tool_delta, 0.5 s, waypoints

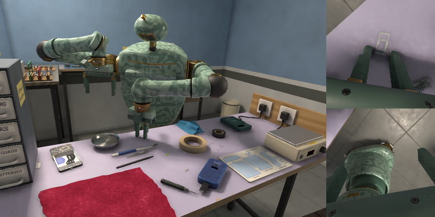R -269 244 855, -1 100 0, -99 -1 13, 110. L -75 407 769, -1 100 -1, 92 0 -39, 28. Base. Camera 419, 2 34 94, 100 -5 0

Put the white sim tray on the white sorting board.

R500500500 L500499501500500500494 B500500500
